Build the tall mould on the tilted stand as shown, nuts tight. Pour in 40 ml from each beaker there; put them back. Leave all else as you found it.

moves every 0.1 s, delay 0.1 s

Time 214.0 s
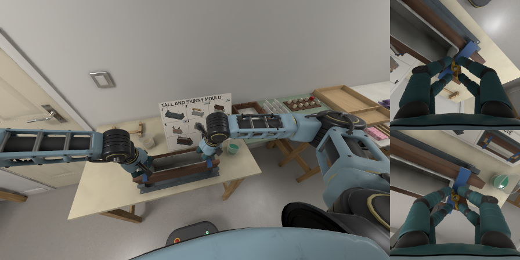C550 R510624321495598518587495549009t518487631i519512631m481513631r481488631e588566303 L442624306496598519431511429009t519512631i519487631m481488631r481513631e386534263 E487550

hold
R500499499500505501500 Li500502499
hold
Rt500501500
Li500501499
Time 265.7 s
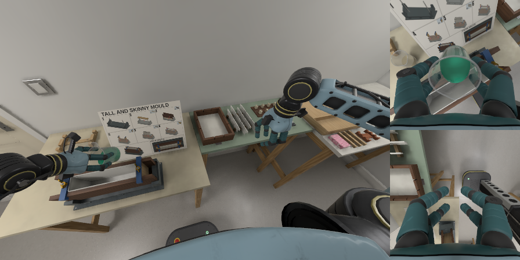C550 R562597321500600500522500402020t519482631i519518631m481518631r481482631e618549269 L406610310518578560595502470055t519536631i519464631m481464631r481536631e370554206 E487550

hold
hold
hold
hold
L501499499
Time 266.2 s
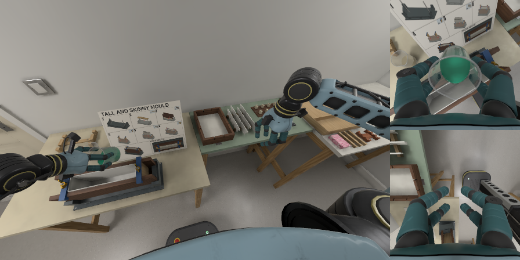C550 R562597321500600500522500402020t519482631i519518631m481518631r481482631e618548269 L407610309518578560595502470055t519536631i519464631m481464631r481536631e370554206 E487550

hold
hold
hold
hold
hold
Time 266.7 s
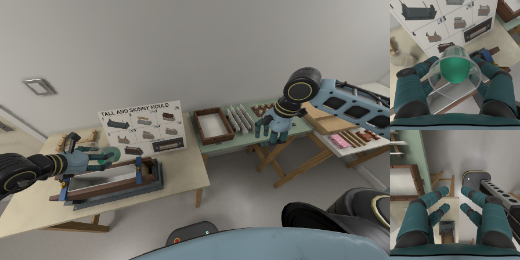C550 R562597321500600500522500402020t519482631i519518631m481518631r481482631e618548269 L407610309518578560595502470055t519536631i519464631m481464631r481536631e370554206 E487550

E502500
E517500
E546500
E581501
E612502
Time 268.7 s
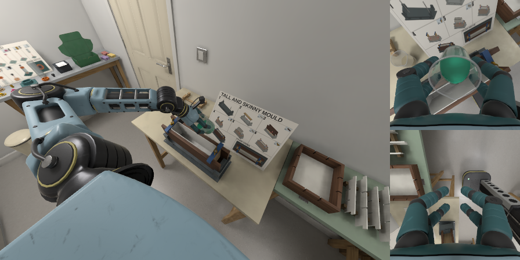C551 R608597233500600500436500423020t519482631i519518631m481518631r481482631e601548157 L505609349558578522534502406055t519536631i519464631m481464631r481536631e400554315 E539551

hold
hold
L497501500502500496500
L496503501503500492500
L495504500505500489500e489503485
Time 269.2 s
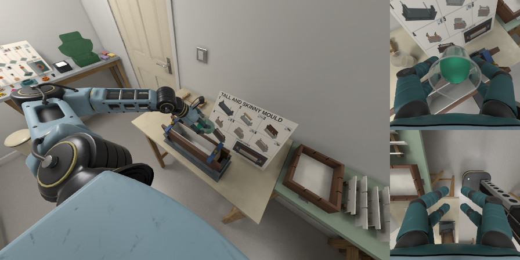C551 R608597233500600500436500423020t519482631i519518631m481518631r481482631e601548157 L504609349560577523534502406055t519536631i519464631m481464631r481536631e400554314 E539551

L496505499505500487500
L496505498505500487500
L496505498505500487500
L496506499505500487500e491498488
L496507498505500487500
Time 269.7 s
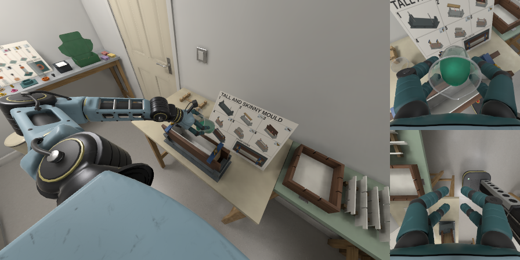C551 R608597233500600500436500423020t519482631i519518631m481518631r481482631e601548157 L503612350572563528534502406055t519536631i519464631m481464631r481536631e395555308 E539551

L496507498505500487500
L496507497505500487500
L496506497505500486500
L496505497505500486500
L496505496505500487500
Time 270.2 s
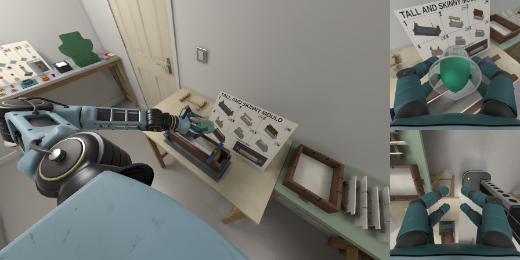C551 R608597233500600500436500423020t519482631i519518631m481518631r481482631e601548157 L503614349581549532535502406055t519536631i519464631m481464631r481536631e393556305 E539551

L496504496504501488500i501518497m501517498r501484498
L497503497503500491500i501518497m501517498r501484498e498509494
Li501518497m501517498r501484498
Li501518497m501517497r501484498
Li501518497m501517497r501483498
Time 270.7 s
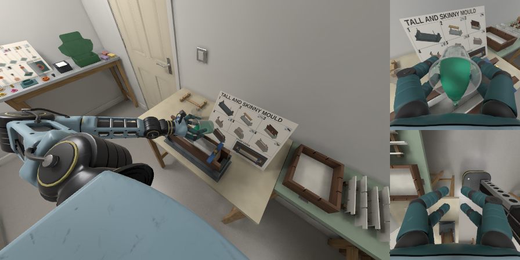C551 R608597233500600500436500423020t519482631i519518631m481518631r481482631e601548157 L502615349587536533535502406055t519536631i519464631m481464631r481536631e392562300 E539551

Li501518497m501517497r501483498
L499499499i501518497m501517497r501483498
Li501518497m501517497r501483498
Li501518497m501517497r501483498
Li501518497m501517497r501483498
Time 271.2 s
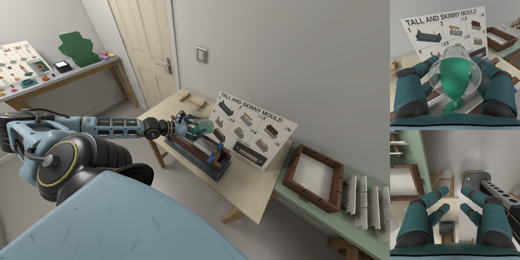C551 R608597233500600500436500423020t519482631i519518631m481518631r481482631e601548157 L502615349587536534535502406055t519536631i519464631m481464631r481536631e392562300 E539551

Li501518497m501517497r501483497
Li501518497m501517497r501483497
L499499499i501518497m501517497r501483497
Li501518497m501517497r501484497
Li501518497m501517497r501484497
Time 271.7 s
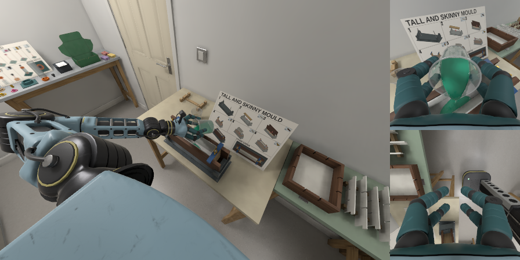C551 R608597233500600500436500423020t519482631i519518631m481518631r481482631e601548157 L502615349587536534535502406055t519536631i519464631m481464631r481536631e392562300 E539551

Li501518497m501517497r501484497
Li501518497m501517497r501483498
Li501518497m501517497r501483498
Li501518497m501517497r501484498
Li501518497m501517497r501483498
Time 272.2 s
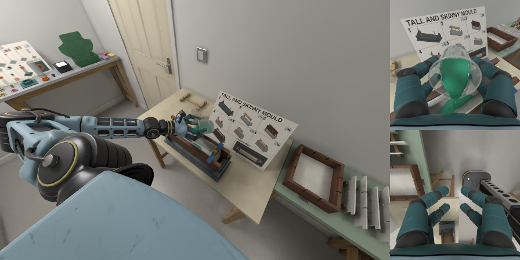C551 R608597233500600500436500423020t519482631i519518631m481518631r481482631e601548157 L502615349587536533535502406055t519536631i519464631m481464631r481536631e392561300 E539551

Li501518497m501517497r501483497
Li501518497m501517497r501483497
Li501518497m501517497r501483497
Li501518497m501517497r501483498
Li501518497m501517497r501484498
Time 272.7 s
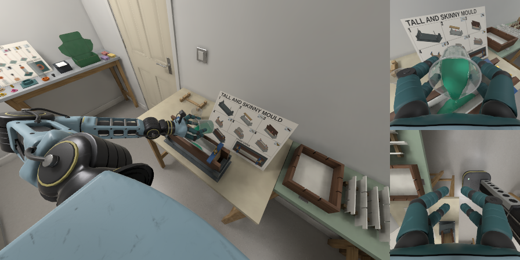C551 R608597233500600500436500423020t519482631i519518631m481518631r481482631e601548157 L502615349587536533535502406055t519536631i519464631m481464631r481536631e392561300 E539551

Li501518497m501517497r501484498
L501497499498500505500i501518497m502517497r502483497e500504498
L503495500496500512500i502518497m502517497r502483497
L505491501493500518500i502518497m502517497r502483497e503500507
L505488502492500522500i502518497m502517497r502483498e507491517
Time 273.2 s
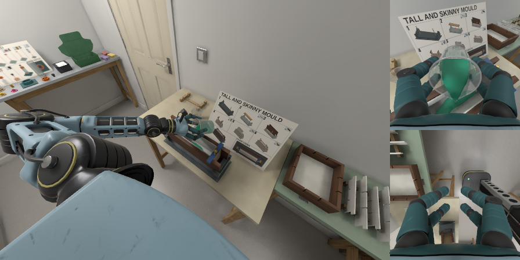C551 R608597233500600500436500423020t519482631i519518631m481518631r481482631e601548157 L503614349583545532535502406055t519536631i519464631m481464631r481536631e392563300 E539551

L505487502492500523500i502518497m502517497r502484498e511483526
L504487502492500523500i502518497m502517497r502484498e515480530
L504488501492500523500i502518497m502517497r502483497e517480532
L503488500492500523500i502518497m502517497r502483497e520480533
L503490499492500523500i502518497m502517497r502483497
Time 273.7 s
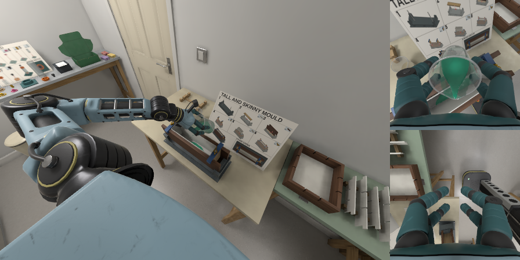C551 R608597233500600500436500423020t519482631i519518631m481518631r481482631e601548157 L504611350565572525534502406055t519536631i519464631m481464631r481536631e397556311 E539551

L502491499491500523500i502518497m502517497r502483498
L502493499491499523500i502518497m502517497r502484498
L502494500491499523500t499490499i502518497m502517497r502484498
L501496500492500523500i502518497m502517497r502483497
L500497499492500524500i502518497m502517497r502483497
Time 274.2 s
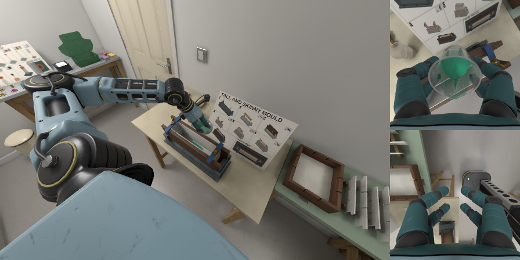C551 R608597233500600500436500423020t519482631i519518631m481518631r481482631e601548157 L504609350542589516534501406055t519536631i519464631m481464631r481536631e406550321 E539551

L500499499492500524500i502517497m502517497r502483497
L499501498491500524500i502517497m502517497r502483497
L499502498491500523500i502517497m502517497r502483497
L498502498491500523500i502517497m502517497r502484497e543482519
L498501498494500517500i502517497m502517497r502484498
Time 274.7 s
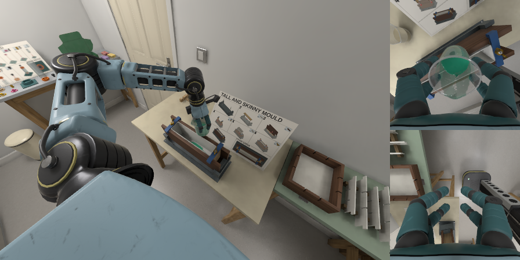C551 R608597233500600500436500423020t519482631i519518631m481518631r481482631e601548157 L503609349512599505534501406055t518536631i519464631m481464631r481536631e421543331 E539551

L498499499497500511500i502517497m502517497r502484498
Li502517497m502517497r502483498
R498499499 Li502517497m502517497r502483497
Li502517497m502517497r502483497
Li502517497m502517497r502483497
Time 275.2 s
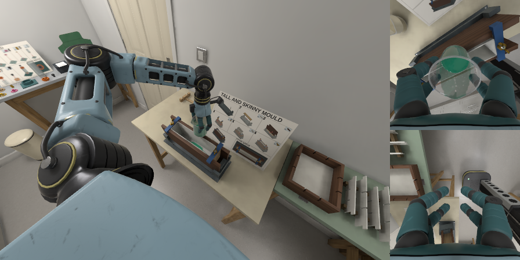C551 R608597233500600500436500423020t519482631i519518631m481518631r481482631e601548157 L503610349499600501533501406055t518536631i519464631m481464631r481536631e429539335 E539551

Li502517497m502517497r502483497
Li501517497m502517497r502483497
L500500499i501517497m501517497r501483497
L500500499i501517497m501517497r501484497
Li501517497m501517497r501484497
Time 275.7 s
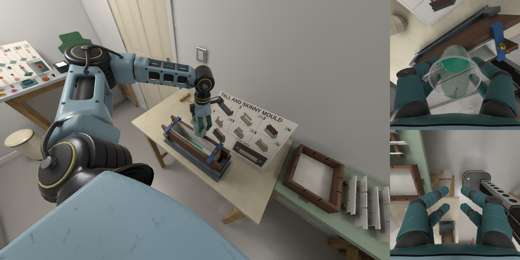C551 R608597233500600500436500423020t519482631i519518631m481518631r481482631e601548157 L503610349499600501533501406055t518536631i519464631m481464631r481536631e429539334 E539551

Li501517497m501517497r501484497
Li501517497m501517497r501483498
Li501517497m501517497r501483498
Li501517497m501517497r501483498
Li501517497m501517497r501483497
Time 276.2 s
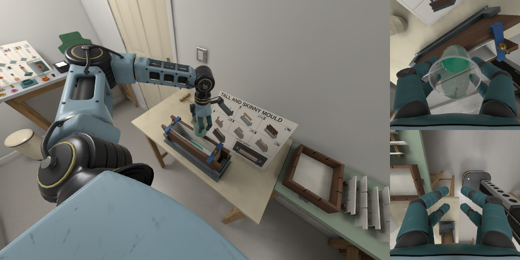C551 R608597233500600500436500423020t519482631i519518631m481518631r481482631e601548157 L503610349500600501533501406055t518536631i519464631m481464631r481536631e429539335 E539551

L499497500i501517497m501517497r501483497
L499490500i501517497m501517497r501483497
L499486500i501517497m501517497r501483497
L499487499i501517497m501517497r501483497
Li501517497m501517497r501483497
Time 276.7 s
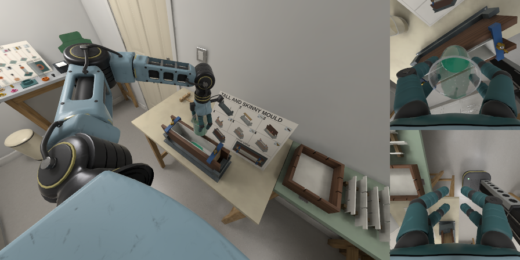C551 R608597233500600500436500423020t519482631i519518631m481518631r481482631e601548157 L503607349500600501533501406055t518536631i519464631m481464631r481536631e429539334 E539551

Li501517497m501517497r501483497
Li501517497m501517497r501483497
Li501517497m501517497r501483497
Li501517497m501517497r501483497
L501496498i501517497m501517497r501483497
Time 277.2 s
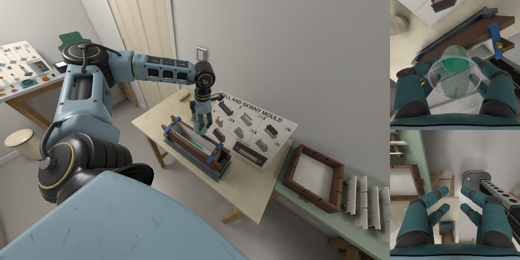C551 R608597233500600500436500423020t519482631i519518631m481518631r481482631e601548157 L503606349500600501533501406055t518536631i519464631m481464631r481536631e429538334 E539551

L504488496500501500500i501517497m501517497r501483497
L513482490500504500500i501517497m501517497r501483497
L528484482500508500500i501517497m501517497r501483497
L542489473500511500500i501517497m501517497r501483497
L552495468499513500500e551487509
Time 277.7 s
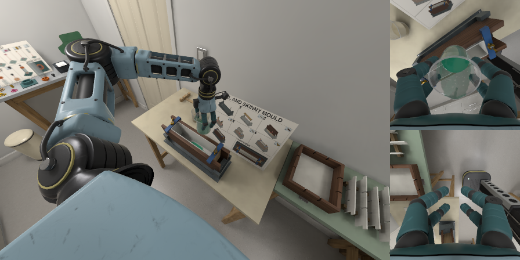C551 R608597233500600500436500423020t519482631i519518631m481518631r481482631e601548157 L508602346499600501529501404055t518536631i519464631m481464631r481536631e432537335 E539551

L556498465499514500500e556488507
L557499464500514500500e560488503
L557499463500514499500
L557499462500514499500
L557499463500515499500
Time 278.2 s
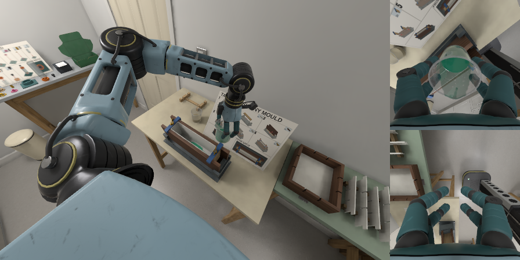C551 R608597233500600500436500423020t519482631i519518631m481518631r481482631e600548157 L532601332499600501509501400055t518536631i519464631m481464631r481536631e457532337 E539551

L557499463500515499500
L557500463500515499500
L557500463500514499500
L557501463500514499500e560505476
L556503464500514499500e558507472
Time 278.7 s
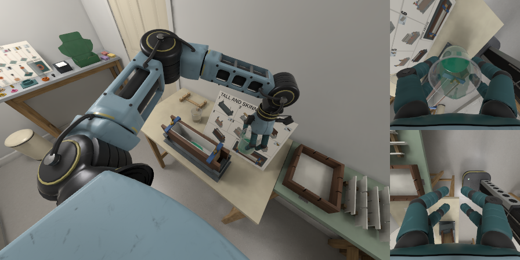C551 R608597233500600500436500423020t519482631i519518631m481518631r481482631e600548157 L554601318498600501490501401055t518536631i519464631m481464631r481536631e480533331 E539551

L553511466500514499500e554512470
L546525471500512499500
L535540477500510499500
L521553486
L510561493
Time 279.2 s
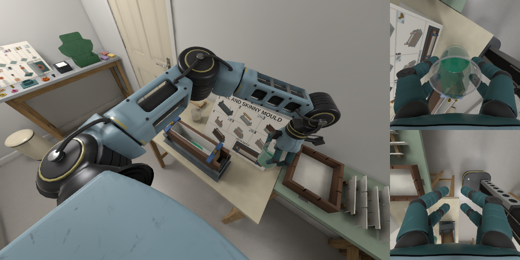C551 R608597233500600500436500423020t519482631i519518631m481518631r481482631e600548157 L571611307498600501475500403055t518536631i519464631m481464631r481536631e498540321 E539551

L502565498500501498500
L499567500
L498567501
L498567501
L497566501
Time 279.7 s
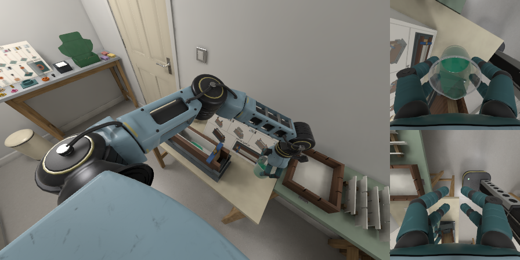C551 R608597233500600500436500423020t519482631i519518631m481518631r481482631e600548157 L573637307499600500474500403055t518536631i519464631m481464631r481536631e502554318 E539551

L497561501
L497552501
L497539501
L497523501
hold
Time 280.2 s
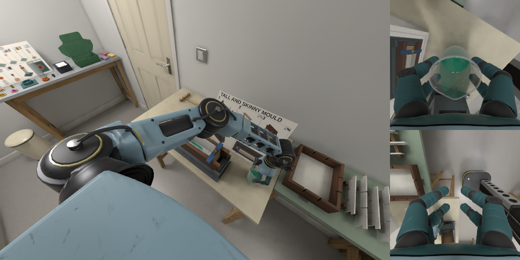C551 R608597233500600500436500423020t519482631i519518631m481518631r481482631e600548157 L572655307499600500474500403055t518536631i519464631m481464631r481536631e504565313 E539551

hold
L498501500
hold
hold
hold
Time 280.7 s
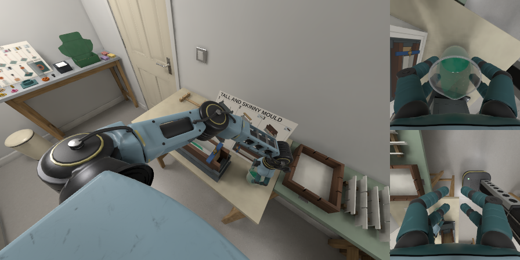C551 R608597233500600500436500423020t519482631i519518631m481518631r481482631e600548157 L572657307499600501474501403055t518536631i519464631m481464631r481536631e504567312 E539551

hold
L498499500
L497499501
hold
hold
